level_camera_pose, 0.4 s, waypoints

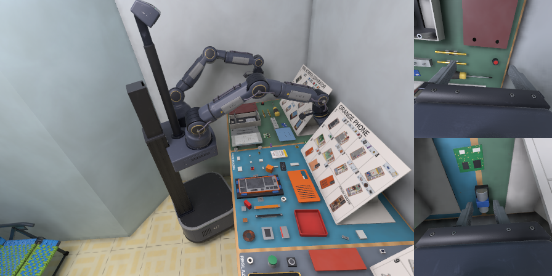R 496 718 895, 24 97 -1, 5 0 100, 42. L 254 643 1360, 0 100 0, 4 0 100, 110. Base. Camera 766, -11 57 81, 98 19 0
R624679474524597499505500600042 L563661590500600500504500600110 B500500500

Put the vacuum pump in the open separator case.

R625684473524597499505500600042 L563661590501600500504500600110 B500501500
